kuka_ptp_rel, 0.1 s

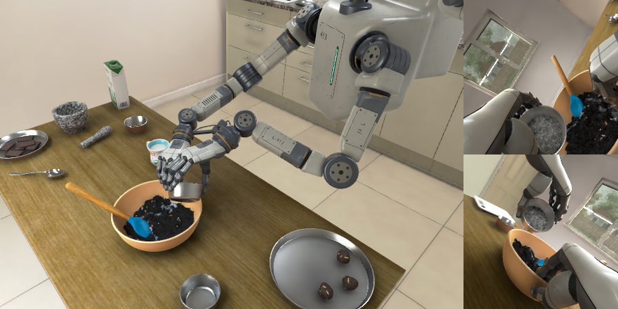R joints 43 13 -52 48 114 -36 -82, 550 37 68, 20 46 -87, 43 76 50, 3, tips 15 35 125, 21 52 125, 4 52 124, -12 51 122, -28 59 109. L joints 22 19 -37 104 -23 -73 37, 538 154 157, 38 34 -86, -92 2 -40, 82, tips 15 1 124, 21 -96 125, 4 -96 125, -12 -91 121, -27 -92 108. Torso joints 613. Camera 611 830 732, -23 -79 -58, -96 27 1

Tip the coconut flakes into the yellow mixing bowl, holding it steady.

R: PTP_REL {A1 0.00, A2 0.01, A3 -0.03, A4 0.05, A5 -0.03, A6 0.04, A7 0.05}
R: GRIP(0.0)
R: SET_middle({middle_x 0.0, middle_y 0.1, middle_z 1.0})
L: PTP_REL {A1 1.29, A2 -0.45, A3 -1.45, A4 -4.36, A5 -3.48, A6 2.63, A7 0.60}
L: GRIP(67.1)
